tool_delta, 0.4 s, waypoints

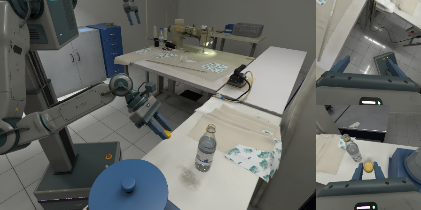R 31 385 428, 68 67 -29, -39 1 -92, 31. L -147 165 1263, 29 95 -15, -30 -6 -95, 110. Camera 594, 1 55 84, 100 -1 0

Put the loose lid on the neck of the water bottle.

R584443538500500500469 L501499501
